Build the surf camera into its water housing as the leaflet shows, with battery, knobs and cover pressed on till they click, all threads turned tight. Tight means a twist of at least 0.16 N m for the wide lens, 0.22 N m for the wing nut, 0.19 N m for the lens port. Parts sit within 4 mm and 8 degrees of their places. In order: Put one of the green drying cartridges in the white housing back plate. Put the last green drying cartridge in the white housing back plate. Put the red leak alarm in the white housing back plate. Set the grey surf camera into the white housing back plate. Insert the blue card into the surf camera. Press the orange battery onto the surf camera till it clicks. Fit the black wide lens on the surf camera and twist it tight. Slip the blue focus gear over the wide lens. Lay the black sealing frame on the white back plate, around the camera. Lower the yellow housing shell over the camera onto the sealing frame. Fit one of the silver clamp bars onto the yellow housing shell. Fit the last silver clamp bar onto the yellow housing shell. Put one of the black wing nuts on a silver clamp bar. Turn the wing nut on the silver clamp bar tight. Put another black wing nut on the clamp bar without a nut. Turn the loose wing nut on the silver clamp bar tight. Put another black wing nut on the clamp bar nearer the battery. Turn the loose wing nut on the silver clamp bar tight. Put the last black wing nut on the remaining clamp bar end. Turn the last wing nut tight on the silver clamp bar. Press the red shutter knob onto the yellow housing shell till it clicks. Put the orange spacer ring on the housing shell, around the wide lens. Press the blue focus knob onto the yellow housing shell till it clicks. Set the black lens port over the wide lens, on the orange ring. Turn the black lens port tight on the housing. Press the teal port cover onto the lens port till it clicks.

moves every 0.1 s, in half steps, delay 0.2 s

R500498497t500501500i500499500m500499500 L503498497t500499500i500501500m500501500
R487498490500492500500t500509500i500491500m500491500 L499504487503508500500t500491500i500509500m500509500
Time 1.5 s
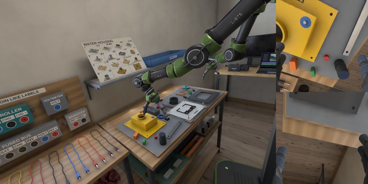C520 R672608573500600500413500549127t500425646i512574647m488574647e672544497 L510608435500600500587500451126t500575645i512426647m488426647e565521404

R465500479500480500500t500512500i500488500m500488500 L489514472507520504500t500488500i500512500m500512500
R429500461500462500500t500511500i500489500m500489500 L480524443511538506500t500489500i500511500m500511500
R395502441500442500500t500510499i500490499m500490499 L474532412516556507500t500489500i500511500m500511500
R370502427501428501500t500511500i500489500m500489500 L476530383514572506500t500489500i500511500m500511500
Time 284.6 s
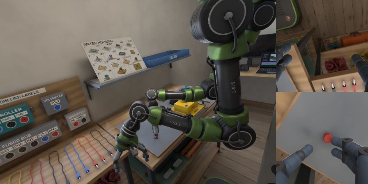C520 R507630413501600504504496600031t500476645i512524647m488524646e594574425 L475613352500600499408499462109t500564646i512437647m488437647e573584348

R494538514t500498501
R499528507501502501500m500502501
hold
R503506500i500501500
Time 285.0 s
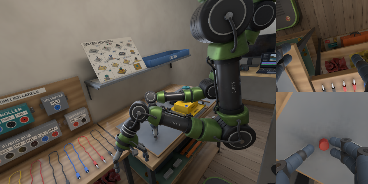C520 R506636415501600505506495600029t500476646i512522646m488522646e593574426 L475613352500600499408499462109t500564646i512437647m488437647e573584348

hold
hold
hold
hold
hold
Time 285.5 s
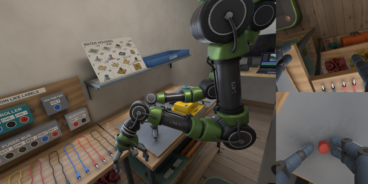C520 R506636415500600505506495600030t500476646i512523646m488523647e593574426 L475613352500600499408499462109t500564646i512437647m488437647e573584348

R504498501
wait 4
Rt500505500i500495500m500495500
hold
Rt500505500m500495500
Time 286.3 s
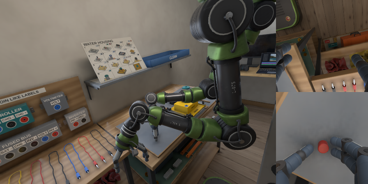C520 R506636416500600505506495600029t500477646i512522646m488522647e593574426 L475613352500600499408499462109t500564646i512437647m488437647e573584348

Rt500505500i500495500m500495500
Rt500505500i500495500m500495500
Rt500505500i500495500m500495500
Rt500505500i500495500m500494500
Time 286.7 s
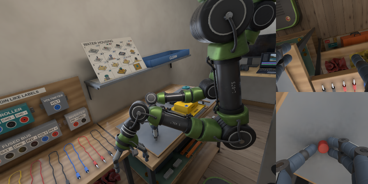C520 R506636416500600505506495600016t500484646i512516647m488516647e593574426 L475613352500600499408499462109t500564646i512437647m488437647e573584348

Rt500501500i500499500m500499500
Rt500510495i500493497m500492496
Rt500519490i500486494m500485493
Rt500526486i500480491m500480490
Rt500523487
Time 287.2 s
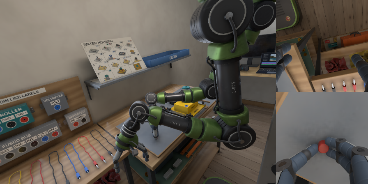C520 R506636416500600505506495600009t500487645i512513646m488513646e593574426 L475613352500600499408499462109t500564646i512437647m488437647e573584348

Ri500480491m500480491
Rt500521489
hold
hold
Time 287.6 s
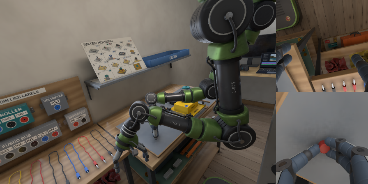C520 R506636416500600505506495600008t500489644i512513646m488513646e593574426 L475613352500600499408499462109t500564646i512437647m488437647e573584348

R503488500
R504472501
R511440508500506500500
R521408516500512500500
R535378527500520500500
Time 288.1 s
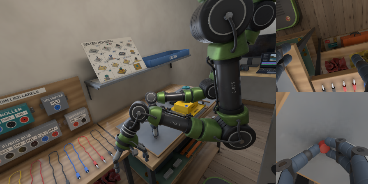C520 R506633416500600505507495600008t500489644i512513646m488513646e594574426 L475613352500600499408499462109t500564646i512437647m488437647e573584348

R547362535501526499500
R564364549501536499500
R581376563501546499500
R602412579501558499500
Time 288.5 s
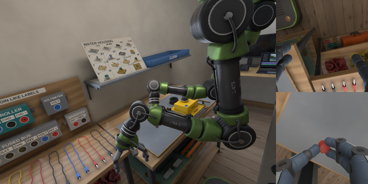C520 R512613421500600505520495598008t500489644i512513646m488513646e599577427 L475613352500600499408499462109t500564646i512437647m488437647e573584348

R618446595501566499500
R629476603500572497500t500520490i500480490m500479490
R633490607501576496500
R635498606501578496500
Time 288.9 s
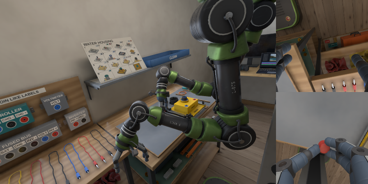C520 R529601435502600505551494586008t500489644i512513646m488513646e612582429 L475613352500600499408499462109t500564646i512437647m488437647e573584348

R635500606503578497500
R632500606503578497500
R632500606503578497500
R632500606503578497500
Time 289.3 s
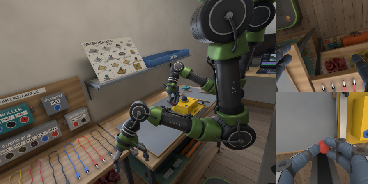C520 R550601452506600504582493557008t500489644i512513646m488513646e630585428 L475613352500600499408499462109t500564646i512437647m488437647e573584348

R633502607503578497500
R633504607501578496500
R632508606501578496500
R626526603501574496500
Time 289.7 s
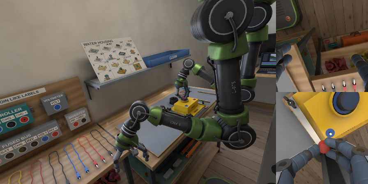C520 R570601470508600501598492517008t500489644i512513646m488513646e640585422 L475613352500600499408499462109t500564646i512437647m488437647e573584348

R616546593501568496500
R596556576503554497500
R572554555503540497500
R544538535501524499500
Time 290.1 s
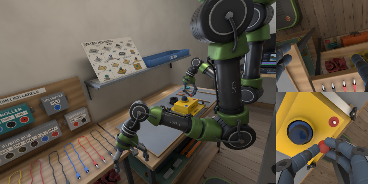C520 R589606485509600497597491479008t500489644i512513646m488513646e643585417 L475613352500600499408499462109t500564646i512437647m488437647e573584348

hold
hold
R503502500501502499500
R501500499
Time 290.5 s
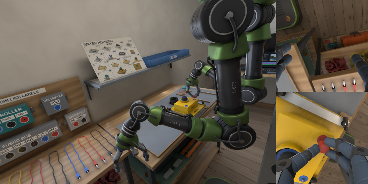C520 R594611490509600496595490469008t500489644i512513646m488513646e643585415 L475613352500600499408499462109t500564646i512437647m488437647e573584348

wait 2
R501500499
R501504499
R501506499
R501508499
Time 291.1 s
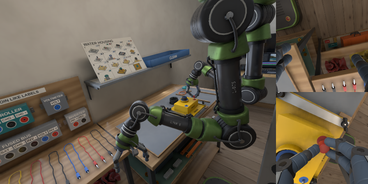C520 R594611490510599497594490469008t500489644i512513646m488513646e643585414 L475613352500600499408499462109t500564646i512437647m488437647e573584348

R501508499t500519491i500479490
R501508499
R501510499
R501510499
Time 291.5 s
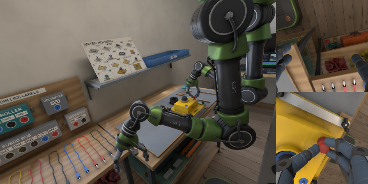C520 R594613489510599497594490469008t500488644i512513646m488513646e643585414 L475613352500600499408499462109t500564646i512437647m488437647e573584348

R501510499
R501508499
R501510499
R501500499
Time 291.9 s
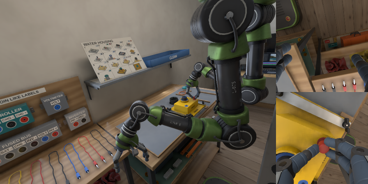C520 R594614489510599497594490469008t500488644i512512646m488512646e643585414 L475613352500600499408499462109t500564646i512437647m488437647e573584348

R501498499
hold
hold
hold
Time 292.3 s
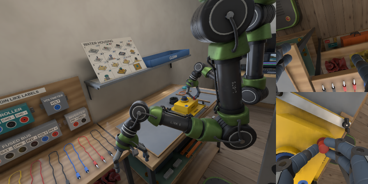C520 R594614489510599497594490469008t500488644i512512645m488512646e643585414 L475613352500600499408499462109t500564646i512437647m488437647e573584348

hold
hold
R501496499
R501492499
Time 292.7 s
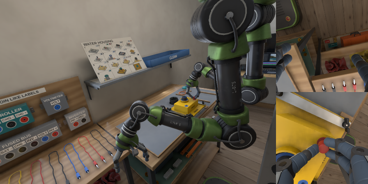C520 R594614489510599497594490469008t500488644i512512645m488512646e643585414 L475613352500600499408499462109t500564646i512437647m488437647e573584348

hold
R501494499
R503500497
R501504499
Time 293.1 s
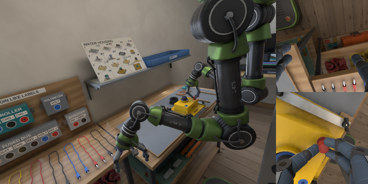C520 R594613489510599497595490469008t500488644i512512645m488512646e643585414 L475613352500600499408499462109t500564646i512437647m488437647e573584348

R501508499
R501510499
R501510499
R501508499
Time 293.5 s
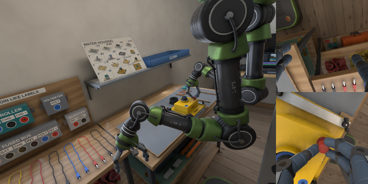C520 R594614489510599497594490469008t500488644i512512645m488512646e643585413 L475613352500600499408499462109t500564646i512437647m488437647e573584348

R501508499
hold
R501504499
hold
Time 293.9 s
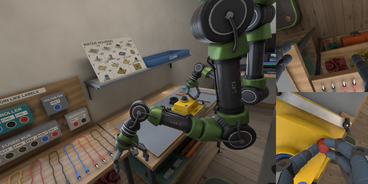C520 R594615489510599497594490469008t500488644i512512645m488512646e644585413 L475613352500600499408499462109t500564646i512437647m488437647e573584348

hold
R501504499t500528483i500475486m500474486
R501508499t500533479i500471483m500470483
R501514499
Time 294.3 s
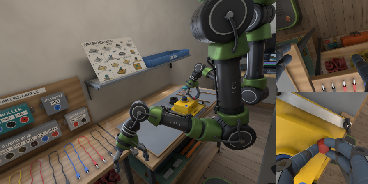C520 R594615489510599497594490469007t500488644i512512645m488512646e644585413 L475613352500600499408499462109t500564646i512437647m488437647e573584348

R504520499
R504522499
Rm500470483
R503520497499500499500t500534476i500472485m500471484
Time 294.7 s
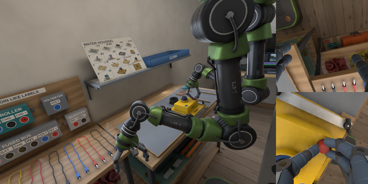C520 R594616489509600497595490469007t500489644i512512645m488512645e644585413 L475613351500600499408499462109t500564646i512437647m488437647e573584348

hold
hold
hold
R503502500t500521488i500482492m500481492
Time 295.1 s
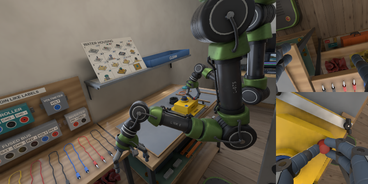C520 R594616489510600497594490469006t500489643i512513645m488512645e644585413 L475613351500600499408499462109t500564646i512437647m488437647e573584348

R504504499t500504499i500496499m500497499
R504504499t500499500i500501500m500501500
R504502499t500498500i500502500m500502500
R504500499t500497500i500503500m500503500
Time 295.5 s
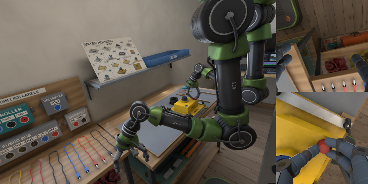C520 R594616489510599497594489469010t500487643i512514646m488514646e644585413 L475613352500600499408499462109t500564646i512437647m488437647e573584348

R503494497t500496500i500504500m500505500
R503472497t500493502i500506501m500506501
R501452499t500493502m500505501
R501452499t500496502i500503501
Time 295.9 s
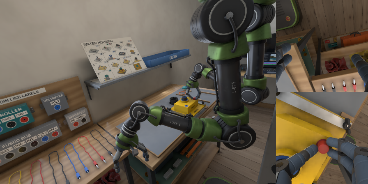C520 R595615489510599497594489469019t500483644i512518646m488518646e644585413 L475613352500600499408499462109t500564646i512437647m488437647e573584348

hold
hold
hold
hold
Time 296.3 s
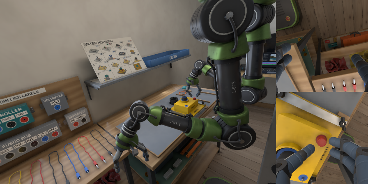C520 R595609489510599497594490469026t500478646i512521647m488521647e643585415 L475613352500600499408499462109t500564646i512437647m488437647e573584348

Rt500499500
R501500513500502500500t500492500i500508500m500508500
R504500535500506500500t500483500i500516500m500516500
R506500571501512501500t500481500i500519500m500519500
R507500606501518504500
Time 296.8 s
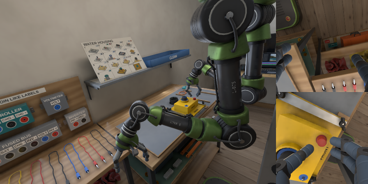C520 R595609491510599496594489468040t500471646i512528647m488528647e642585416 L475613352500600499408499462109t500564646i512437647m488437647e573584348

R507498637501524504500
R509498653501528504500
R510502663504528504500
R510508663504528504500
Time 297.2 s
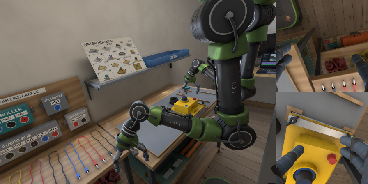C520 R595609510507600495590491457066t500458646i512541647m488541647e636585431 L475613352500600499408499462109t500564646i512437647m488437647e573584348

R510518663504528504500
R510532660504528504500
R510546657506528503500
R510558654506528503500
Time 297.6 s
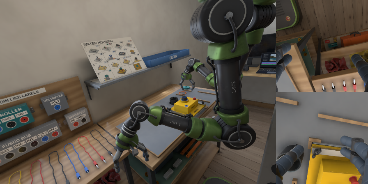C520 R597612536505600495582494444067t500458646i512541647m488541647e631581450 L475613352500600499408499462109t500564646i512437647m488437647e573584348

R509562650506528503500
R509562644506526503500
R509556630506522503500
R507546606506518503500
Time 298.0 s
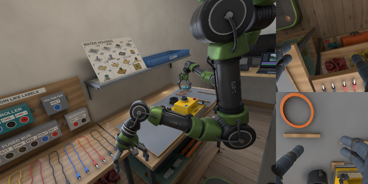C520 R598622561502600496573496432067t500458646i512541647m488541647e628574467 L475613352500600499408499462109t500564646i512437647m488437647e573584348

R504532572504514501500
R501518538
hold
hold
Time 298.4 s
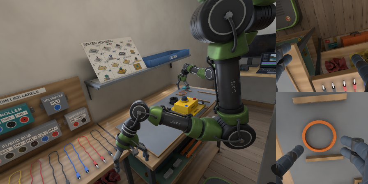C520 R598628576501600497567497425067t500458646i512541647m488541647e627566479 L476613352500600499408499462109t500564646i512437647m488437647e573584348

R500498500503500500500
hold
hold
R500514497
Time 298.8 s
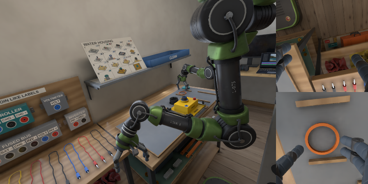C520 R598628576501600499566498425067t500458646i512541647m488541647e627566479 L476613352500600499408499462109t500564646i512437647m488437647e573584348

R499530496
R499542493
R499540496
R500528497
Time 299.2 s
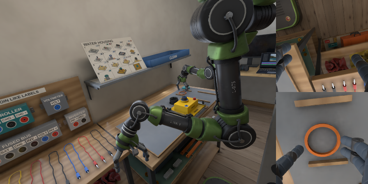C520 R598632576501600499566498425067t500458646i512541647m488541647e627566479 L476613352500600499408499462109t500564646i512437647m488437647e573584348

hold
hold
R501500496
hold
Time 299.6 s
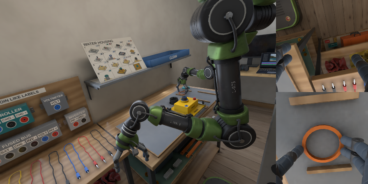C520 R598636576501600499566498425067t500458646i512541647m488541647e627566480 L475613352500600499408499462109t500564646i512437647m488437647e573584348

hold
Ri500495500m500495500
R500502497
Ri500495500m500495500
Ri500495500m500495500
R500504500t500508499i500494499m500494499
Rt500526495i500481497m500481497
R500504500501500501500t500540487i500469492m500469492
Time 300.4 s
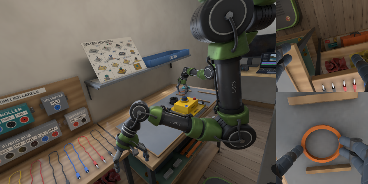C520 R598636576501600499566498425065t500457646i512538647m488538647e627566480 L476613352500600499408499462109t500564646i512437647m488437647e573584348

Rt500540484i500467490m500467490
Rt500539485
hold
R500502497
hold
R500504497
hold
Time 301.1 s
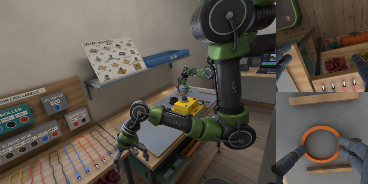C520 R598636576501600499566498425058t500462645i512537646m488537646e627566480 L475613352500600499408499462109t500564646i512437647m488437647e573584348

hold
R500494497
R500484492
R496460473501496501500
R489432449500492500500
R477412412500484500500
R469402384500480500500
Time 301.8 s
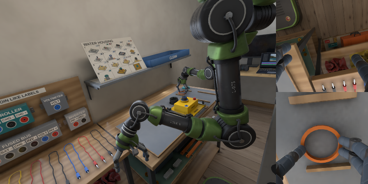C520 R598633574501600499567499426058t500462645i512537646m488537646e627569476 L475613352500600499408499462109t500564646i512437647m488437647e573584348

R464400366500476500500
R463398359500476500500
R463400356499476499500
R462406352499476499500
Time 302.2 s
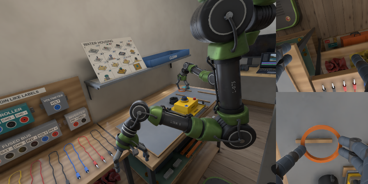C520 R593618557501600500575499433058t500462645i512537646m488537646e628577461 L476613352500600499408499462109t500564646i512437647m488437647e573584348

R460422345497474500500
R457442339497472500500
R457468333497470500500
R456486329497470500500
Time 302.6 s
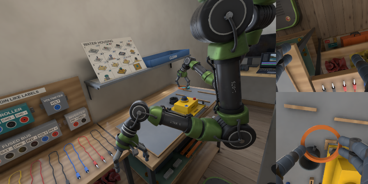C520 R587603533502600501583499444058t500462645i512537646m488537646e629582447 L475613352500600499408499462109t500564646i512437647m488437647e573584348

R456500329499470499500
R456508332497470500500
R462520354497474500500
R470530383497480500500
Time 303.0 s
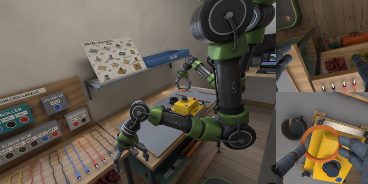C520 R580601507502600501591498458058t500462645i512537646m488537646e634585431 L475613352500600499408499462109t500564646i512437647m488437647e573584348

R481540425
R491542460
R497532486499496501500
hold
